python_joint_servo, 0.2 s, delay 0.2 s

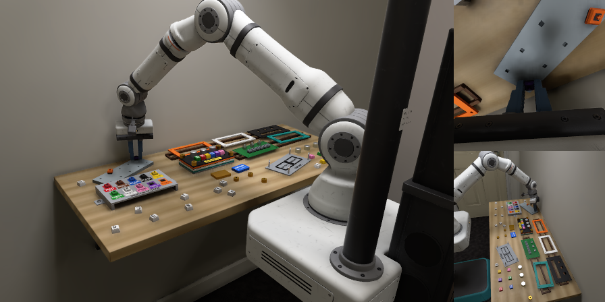R joints -19 51 80 -12 41 51, 707 187 29, 18 -8 -98, 41 91 0, 15. Torso joints 433. Camera -328 664 498, 71 -59 -37, -63 -78 3
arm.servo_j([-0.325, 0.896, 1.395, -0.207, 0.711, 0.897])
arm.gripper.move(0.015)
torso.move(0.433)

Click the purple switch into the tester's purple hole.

arm.servo_j([-0.325, 0.875, 1.398, -0.202, 0.728, 0.891])
arm.gripper.move(0.000)
